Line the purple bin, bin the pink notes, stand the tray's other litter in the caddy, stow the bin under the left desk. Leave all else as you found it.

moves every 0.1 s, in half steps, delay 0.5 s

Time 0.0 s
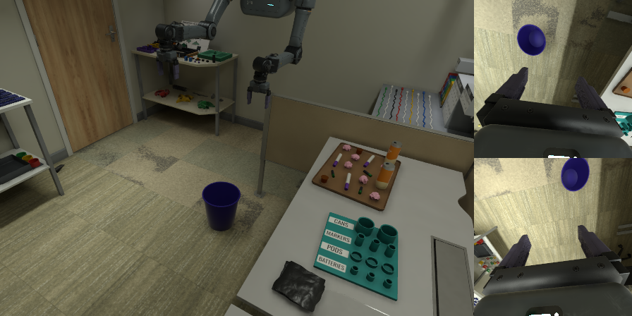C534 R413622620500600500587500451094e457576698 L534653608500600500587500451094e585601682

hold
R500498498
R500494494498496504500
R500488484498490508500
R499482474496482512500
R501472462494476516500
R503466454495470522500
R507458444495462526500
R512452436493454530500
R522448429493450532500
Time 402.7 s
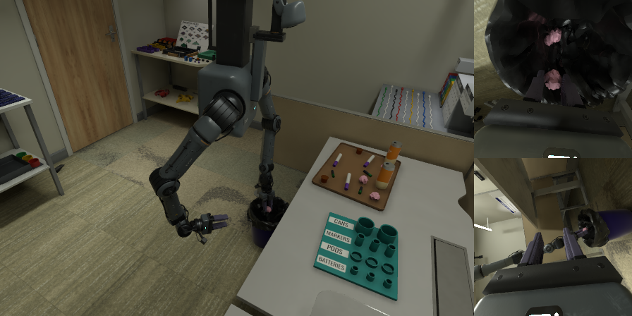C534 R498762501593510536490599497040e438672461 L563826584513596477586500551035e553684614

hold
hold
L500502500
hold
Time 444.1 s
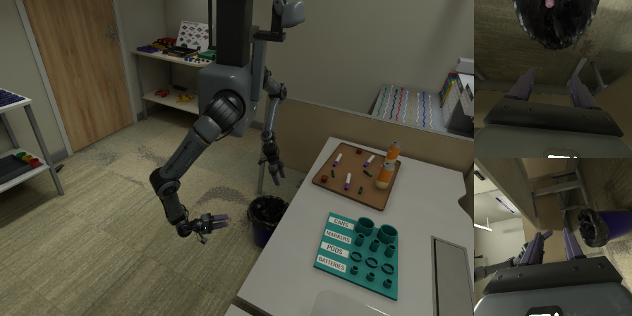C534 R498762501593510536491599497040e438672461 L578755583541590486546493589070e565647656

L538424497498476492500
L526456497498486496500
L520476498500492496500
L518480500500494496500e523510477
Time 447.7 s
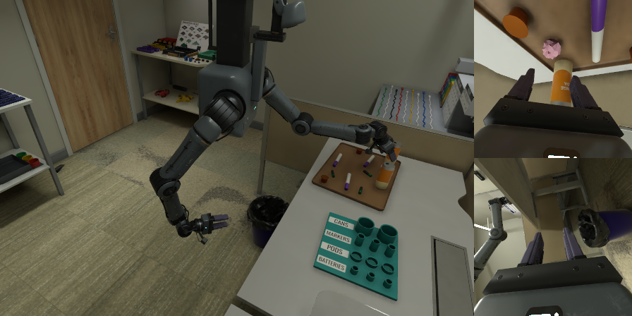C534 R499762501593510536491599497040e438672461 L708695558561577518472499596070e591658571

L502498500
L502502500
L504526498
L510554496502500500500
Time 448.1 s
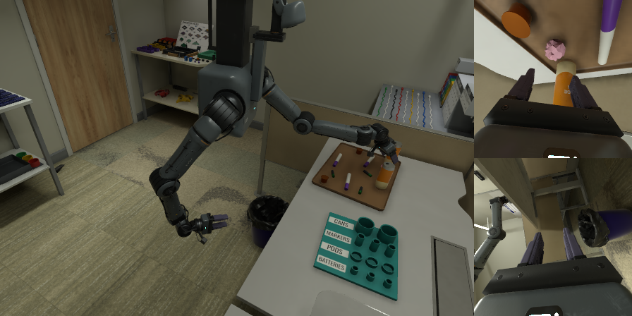C534 R498762501593510536490599497040e438672461 L709696557562577517472500596070e591657571

L508562496
L504550498
L500536500
L500522500
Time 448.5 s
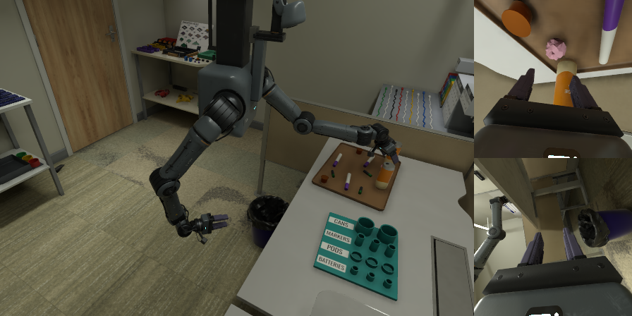C534 R498762501593510536490599497040e438672461 L710698557562577517472501596070e591657571

L500512500
hold
hold
L500500500500500500494
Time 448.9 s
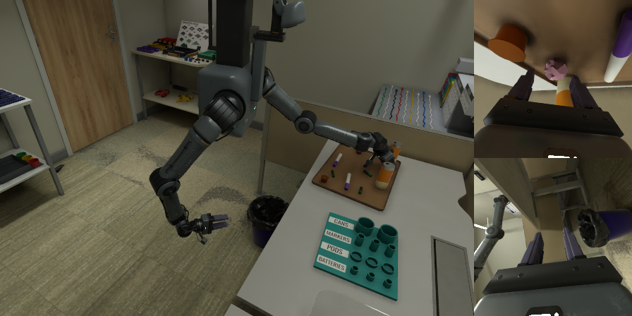C534 R498762501593510536490599497040e438672461 L711709557562576518472500596070e592655569

hold
hold
hold
L500498500500500500494
hold
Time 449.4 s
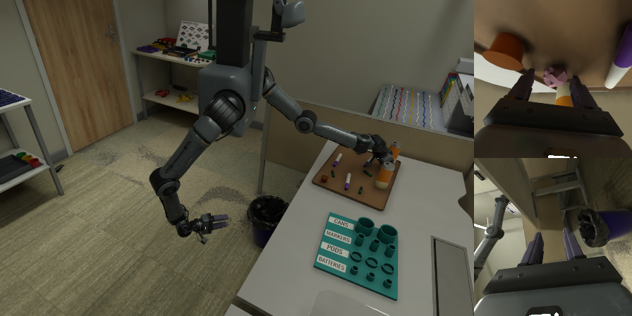C534 R498762501593510536490599497040e438672461 L711711557562576518472500596070e592655569

L500500500500500500494
hold
L500500500500500500494
hold
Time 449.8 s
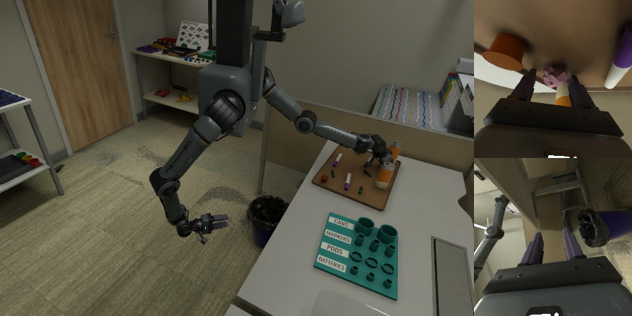C534 R498762501593510536490599497040e438672461 L711711557562576518472500596058e592655569

L500500500500500500494
hold
L500500500500500500494
hold
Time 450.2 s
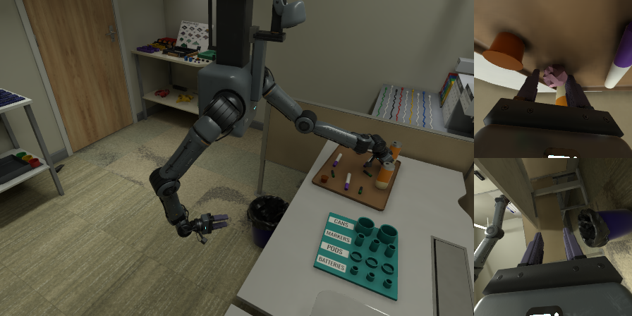C534 R498762501593510536490599497040e438672461 L711711557562576518472500596046e592655569

hold
L500500500500500500494
hold
hold
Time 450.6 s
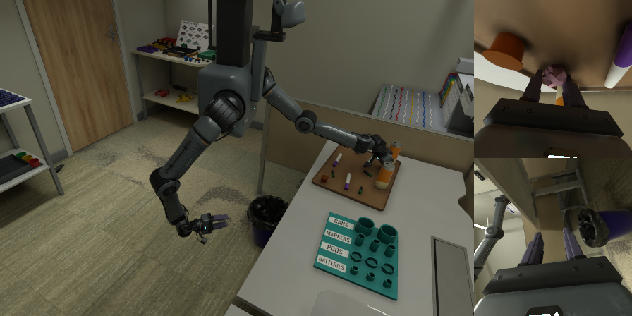C534 R498762501593510536490599497040e438672461 L711711557562576518472500596039e592655569

L500500500500500500494
L498498500
L484472504
L462442509500498500494
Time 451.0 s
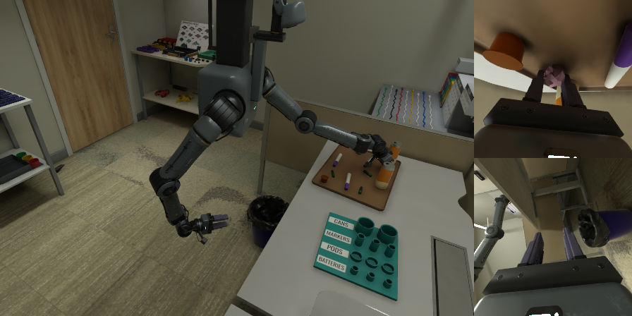C534 R498762501593510536490599497040e438672461 L711711557562576518472500596035e592655569

L434438516
L412452520500500502504
L401470522
L397482522500500502504
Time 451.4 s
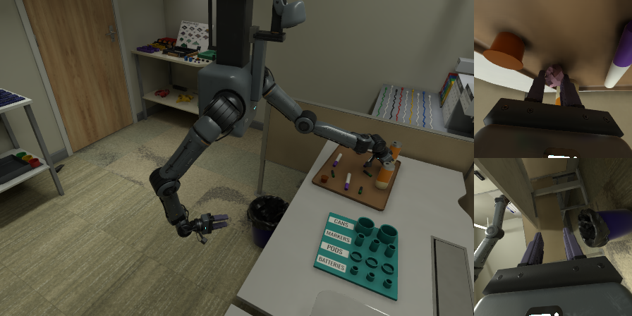C534 R498762501593510536491599497040e438672461 L709708557562576518472500596031e591657570

L395492523
L397498522e479520607
L396502520500500502504e495496636
L397506522e506472654
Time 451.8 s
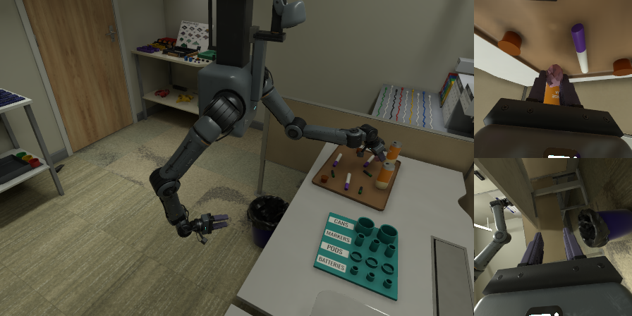C534 R498762501593510536490599497040e438672461 L695697560562577518472500596029e583668575

L395512527e504456648
L395514527e493450630
L393514523e489448612
L393514523
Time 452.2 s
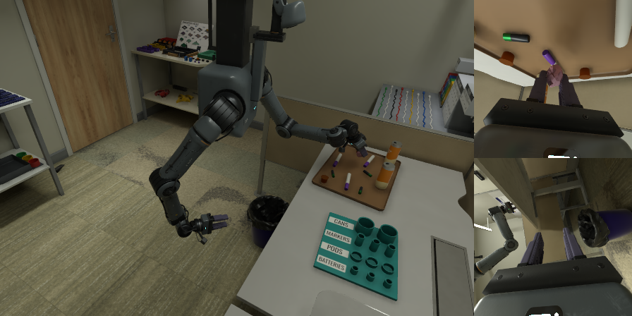C534 R498762500593510536490599497040e438672461 L669695565562577518472500596027e574676602

L395514523500500504500
L397512524
L397514524
L397520524
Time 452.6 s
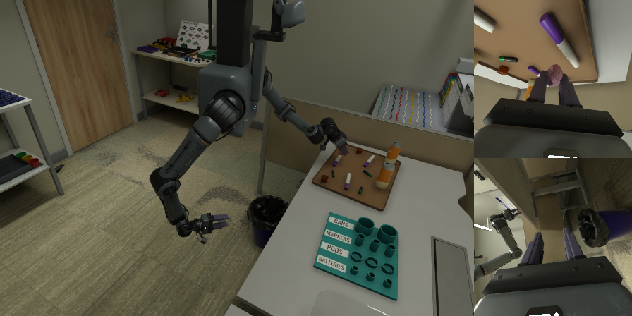C534 R498762501593510536490599497040e438672461 L646698570562577518472500596027e574665631

L399528522498498502500
L400538520
L406552518498500504500
L412562518
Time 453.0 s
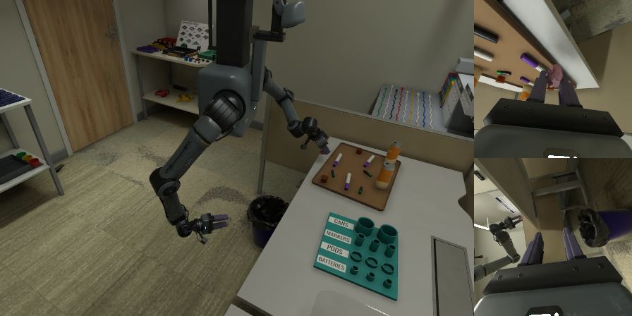C534 R498762501593510536491599497040e438672461 L624701575561578518473500596027e575649647

L420574516498500506500
L430584514
L440594513500498506500e551514447
L454598511500500506500e548522437
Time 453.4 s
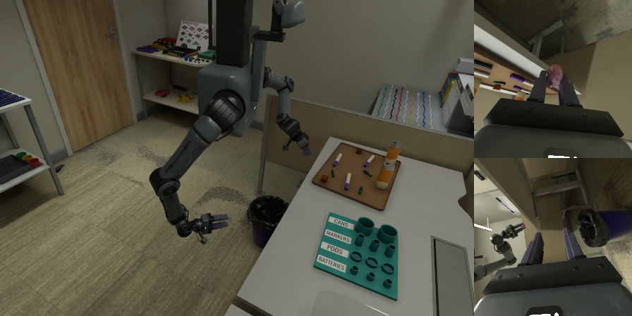C534 R498762501593510536491599497040e438672461 L603709580560578517472500596027e575637654

L462602511498500506500e534534435
L466602509
L470602507498500504500
L472602505498500506500
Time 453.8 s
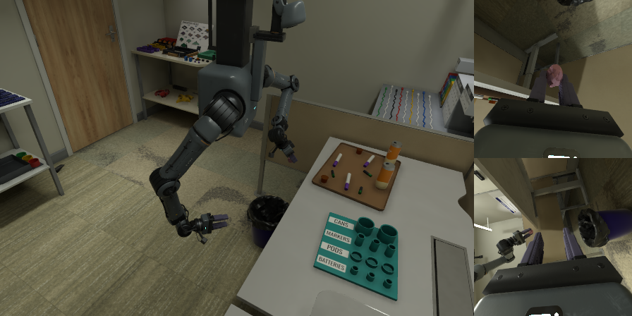C534 R498762501593510536490599497040e438672461 L588724582558580516472500596027e581636650

L472604507498500506500
L470604507498500506500e467564473
L470602505498500506500e452568485
L470602507e442568491
